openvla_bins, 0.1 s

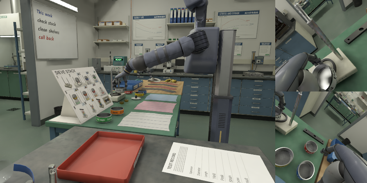R 63 -134 1690, -1 98 18, -97 -5 25, 96, tips 15 -11 123, 24 104 125, 6 104 125, -10 40 66, -21 39 59. L -134 -29 1468, -1 98 18, 97 5 -25, 70, tips 16 -5 124, 24 -89 125, 6 -92 125, -10 -43 56, -22 -42 51. Base. Camera 1150, 1 -98 -18

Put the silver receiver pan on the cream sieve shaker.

128 128 128 128 128 128 255 128 128 128 128 128 128 128 128 128 128 128 128 128 128 128 121 129 130 128 128 128 146 128 128 128 128 128 128 128 128 128 128 128 128 128 128 128 128 128 128
